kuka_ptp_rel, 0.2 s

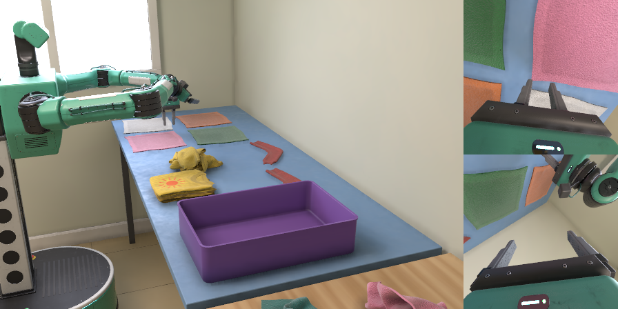R joints 98 26 -96 97 45 -27 -87, 712 84 245, 62 71 -34, -47 68 57, 110. L joints 86 46 -88 88 87 -89 -48, 655 290 55, 0 0 -100, -100 -1 0, 35. Torso joints 531. Base. Camera 187 -2062 740, 30 89 -34, 94 -33 -2

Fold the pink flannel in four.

R: PTP_REL {A1 -1.09, A2 -3.16, A3 0.60, A4 -4.14, A5 11.80, A6 -12.47, A7 5.46}
L: PTP_REL {A1 0.07, A2 0.01, A3 0.03, A4 0.02, A5 0.04, A6 -0.07, A7 0.00}
SET_torso({t1 -0.9})
